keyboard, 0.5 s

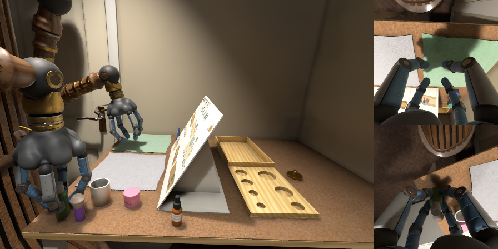R -297 301 371, 0 100 0, 92 0 40, 28, tips 0 -23 180, 24 0 180, 0 24 180, -24 0 180. L -251 283 793, 28 96 1, -71 19 68, 52, tips 0 36 179, 36 0 179, 0 -36 179, -35 0 179. Base. Camera 349, 1 27 96, 100 -4 0

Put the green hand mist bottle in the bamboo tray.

R> r6 x18 thumb 0 18 -11 index -25 0 -17 middle 0 -25 -17 ring 25 0 -17
